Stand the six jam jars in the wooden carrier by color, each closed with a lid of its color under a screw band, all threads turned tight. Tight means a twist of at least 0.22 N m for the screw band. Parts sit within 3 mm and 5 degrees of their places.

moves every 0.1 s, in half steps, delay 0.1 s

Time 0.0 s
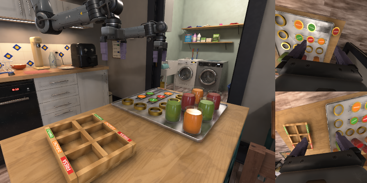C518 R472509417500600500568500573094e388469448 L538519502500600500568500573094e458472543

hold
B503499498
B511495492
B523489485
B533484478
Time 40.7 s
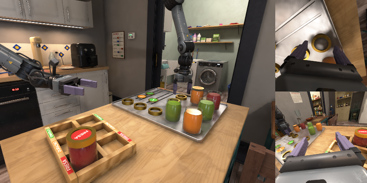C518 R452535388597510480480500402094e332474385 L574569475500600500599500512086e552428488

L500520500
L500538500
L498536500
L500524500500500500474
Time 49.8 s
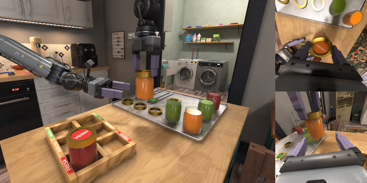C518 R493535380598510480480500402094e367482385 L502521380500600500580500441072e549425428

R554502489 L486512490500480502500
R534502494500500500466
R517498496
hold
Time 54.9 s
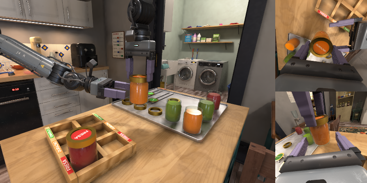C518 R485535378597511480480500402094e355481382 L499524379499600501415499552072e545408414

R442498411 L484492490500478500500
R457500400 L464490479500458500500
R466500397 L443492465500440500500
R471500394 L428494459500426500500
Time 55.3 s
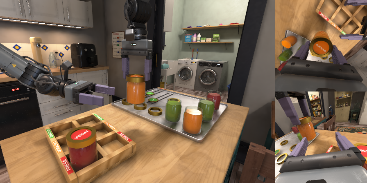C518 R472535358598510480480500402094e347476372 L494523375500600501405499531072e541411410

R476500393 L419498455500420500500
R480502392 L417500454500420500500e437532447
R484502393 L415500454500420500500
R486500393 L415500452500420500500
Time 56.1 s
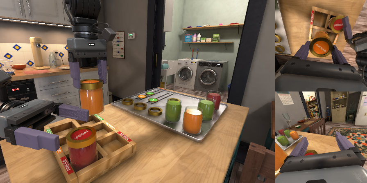C518 R465535310598510481480500402094e355469355 L457524355499600501439500421072e512428391

R495502431 L448500470500438500500e441496473
R496500451 L463498476498456500500e458506485
R498500477 L482500491500476500500e481506495
hold
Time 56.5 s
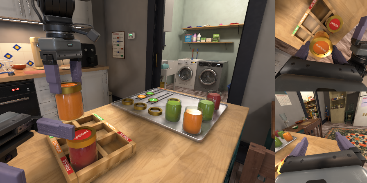C518 R463535297598510481480500402094e362468352 L446525349499600500478500403072e502428387

hold
hold
L500496500500500500500
R500500498
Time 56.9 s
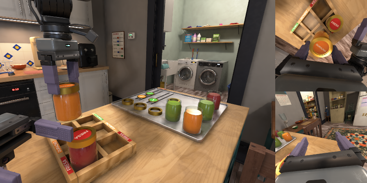C518 R463535297598510480480500402094e362468352 L446525349499600500479500402072e502428387

R500500498 L498502501
L495510505
L494528507
L497548503
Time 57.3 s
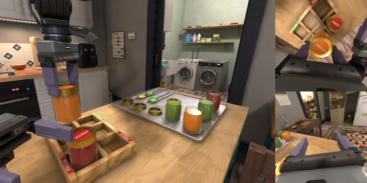C518 R464535296598510480480500402094e362468352 L445528350499600500479500402072e501430388

L500564500
L500574500
L500572500
L500562500
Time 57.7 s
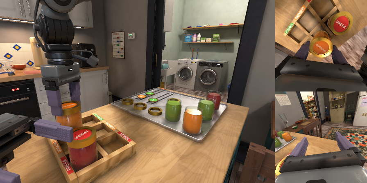C518 R464535297598510480480500402094e362468352 L445544350499600500479500402072e495438390

L500546498
L500528500
L500514500
hold
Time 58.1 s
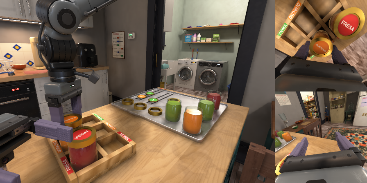C518 R464535297598510480480500402094e362468352 L445552350499600500479500402072e491442391

hold
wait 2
L500500498
L500506500502500500510
L498506500
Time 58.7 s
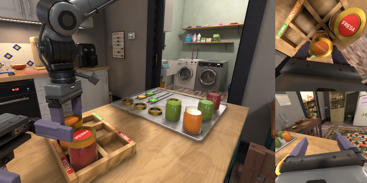C518 R464535297598510480480500402094e362468352 L446553350499600501479500402072e491443392

L498502501500500500500
hold
hold
hold
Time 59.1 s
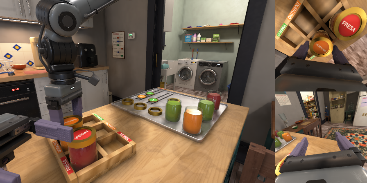C518 R464535296598510480480500402094e362468352 L445553350499600501479501402082e490443392

L502498499
L502482500
L502466500
L505458503
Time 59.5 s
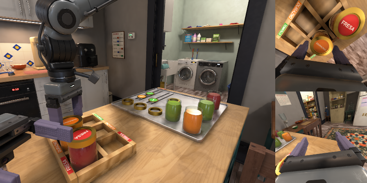C518 R464535296598510480480500402094e362468352 L445550350499600501479501402082e493441391

L511458513500500500494e538474495
L530474543500508500500
L550492570500520500500
L563504586500528500500
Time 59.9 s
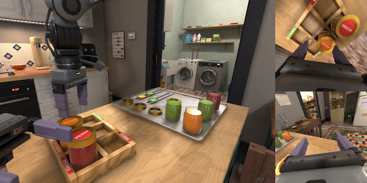C518 R463535296598510480480500402094e362468352 L452544359499600500472500404082e506437393

L565510586500534500500
L563516586500536500500
L563518586502536500500e567486538
L563518586502536500500e562484538
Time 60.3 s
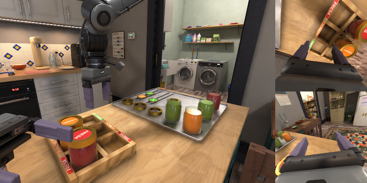C518 R464535297598510480480500402094e361468352 L466547378499600500447500415076e523435402

L563518586500538500500e559486544
L563520586500538500500e560498558
L563522584500536500500e564514582
L563524586500536500500e565524603
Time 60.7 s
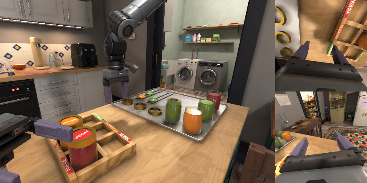C518 R464535296598510480480500402094e362468352 L480551398499600501425500434076e537435416

L563524586500536500500e558516605
L563522586500536500500e551508608
L563522584498536500500e544502612
L561524586498538500500e536496610
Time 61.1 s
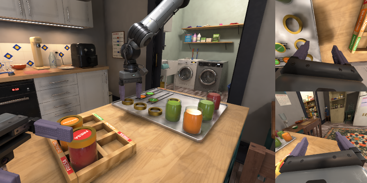C518 R464535296598510480480500402094e361468352 L494556417500600500410500457076e548437440

L561524584500538500500e526494610
L563524584500538500500e519490606
L563526586500538500500e512486598
L563526586500538500500e509484589
